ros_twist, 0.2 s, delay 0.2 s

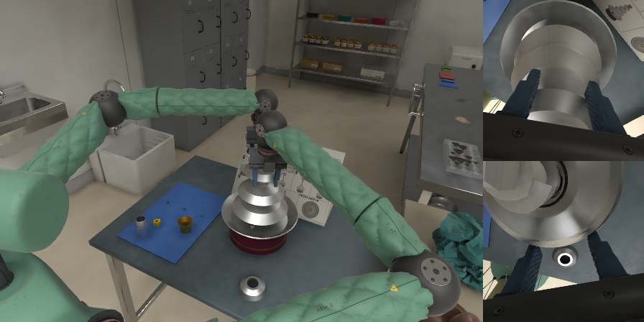R 709 -200 293, 8 5 -100, 50 -86 0, 55. L 826 -133 290, -8 -5 -100, 51 -86 0, 54. Base. Camera -51 -490 885, 76 37 -54, 46 -89 3

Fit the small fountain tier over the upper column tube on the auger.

right_twist: {linear: {x: -0.001, y: 0.002, z: -0.019}, angular: {x: 0.00, y: 0.00, z: 0.00}}
right_gripper: {position: 0.054}
left_twist: {linear: {x: -0.001, y: 0.002, z: -0.021}, angular: {x: 0.00, y: 0.00, z: 0.00}}
left_gripper: {position: 0.054}
cmd_vel: {linear: {x: 0.000, y: 0.000}, angular: {z: 0.00}}
